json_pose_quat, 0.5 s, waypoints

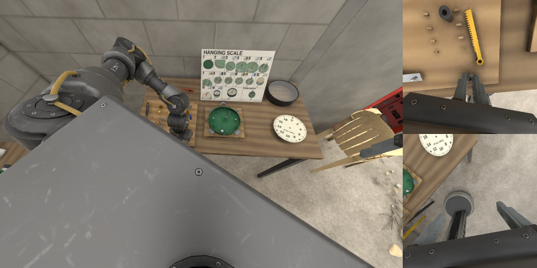R 422 -301 408, 0 0 -100, 0 -100 0, 110. L 307 300 19, 0 0 -100, 21 -98 0, 13. Base. Head 34 63. Camera 102 35 724, 37 26 -89, 56 -83 0
{"right": {"position": [0.422, -0.301, 0.408], "rotation": [0.000, 1.000, 0.000, 0.000], "gripper": 0.110}, "left": {"position": [0.307, 0.300, 0.019], "rotation": [0.001, -0.995, -0.104, 0.000], "gripper": 0.013}, "base": [0.000, 0.000, 0.000], "head": [0.599, 1.101]}

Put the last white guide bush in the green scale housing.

{"right": {"rotation": [0.000, 1.000, 0.000, 0.001]}, "left": {"position": [0.334, 0.275, 0.056], "rotation": [-0.001, -0.992, -0.128, -0.001], "gripper": 0.000}, "head": [0.598, 1.100]}
